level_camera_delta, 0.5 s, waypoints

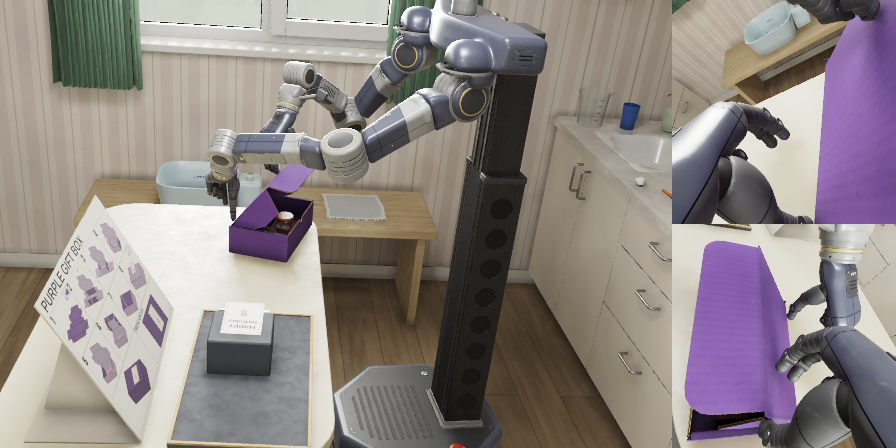R -84 731 1894, 18 98 -2, -66 10 -75, 48, tips 15 18 125, 23 82 126, 6 80 125, -9 40 60, -21 40 54. L -207 821 1797, 10 99 4, 27 1 -96, 76, tips 13 -2 124, 24 -93 125, 6 -93 125, -10 -40 66, -21 -39 59. Base. Camera 1747, 3 43 90, 100 -7 0

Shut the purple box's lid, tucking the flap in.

R512499465501531485534t500482500i501518499m500513501r500500504l500500504 L515522499500500500503t506503500i500500499m500500500r500500500l499500499 B499500500
